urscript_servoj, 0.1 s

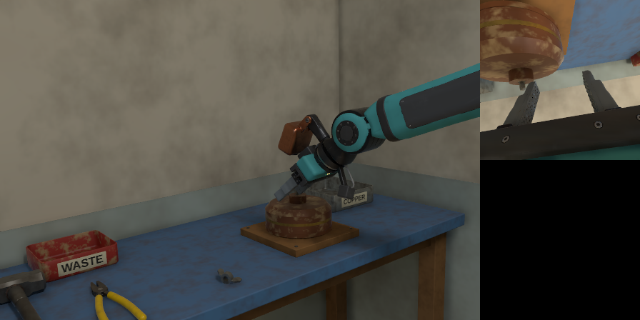R joints -40 -10 120 0 21 0, 553 414 128, 58 49 -65, -64 77 0, 62. Base. Camera -499 626 405, 98 -10 -19, -11 -99 -4
servoj([-0.6982, -0.1792, 2.0878, 0.0065, 0.3644, -0.0047])
rq_move(111)
set_base([0.000, 0.000, 0.0000])

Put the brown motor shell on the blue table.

servoj([-0.6208, -0.1692, 2.0690, 0.0049, 0.3658, -0.0023])
set_base([0.000, 0.000, 0.0002])
